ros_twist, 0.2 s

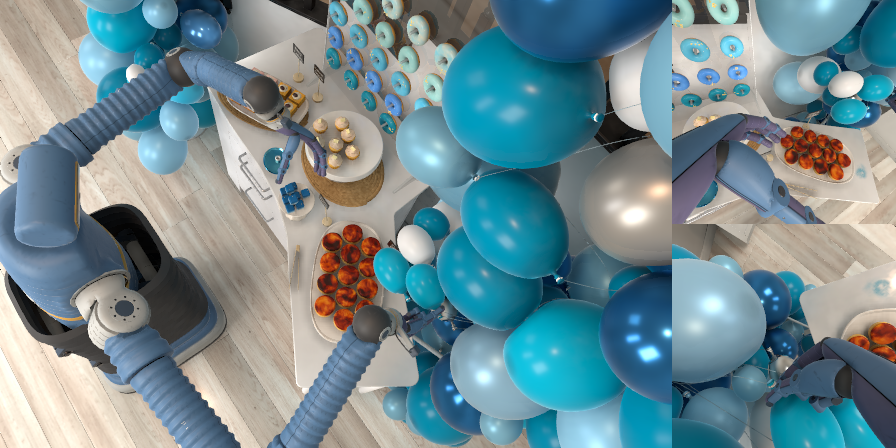R 703 -704 356, 98 -17 -14, -17 -16 -97, 0, tips 14 33 144, 15 48 141, 7 38 70, -10 36 58. L 613 -219 420, -39 -63 -67, -90 12 41, 116, tips 15 27 138, 23 -110 143, 6 -111 142, -11 -112 138. Camera 249 -697 1597, 28 25 -93, 81 -59 9

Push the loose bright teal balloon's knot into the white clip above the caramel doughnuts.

right_twist: {linear: {x: -0.003, y: -0.010, z: -0.004}, angular: {x: 0.00, y: 0.00, z: 0.00}}
right_gripper: {position: 0.000}
right_thumb: {thumb_x: 0.000, thumb_y: 0.000, thumb_z: 0.000}
right_index: {index_x: 0.000, index_y: 0.000, index_z: 0.000}
right_middle: {middle_x: 0.000, middle_y: 0.000, middle_z: 0.000}
right_ring: {ring_x: 0.000, ring_y: 0.000, ring_z: 0.000}
left_twist: {linear: {x: 0.000, y: 0.000, z: 0.000}, angular: {x: 0.00, y: 0.00, z: 0.00}}
left_gripper: {position: 0.116}
left_thumb: {thumb_x: 0.000, thumb_y: 0.000, thumb_z: 0.000}
left_index: {index_x: 0.000, index_y: 0.000, index_z: 0.000}
left_middle: {middle_x: 0.000, middle_y: 0.000, middle_z: 0.000}
left_ring: {ring_x: 0.000, ring_y: 0.000, ring_z: 0.000}
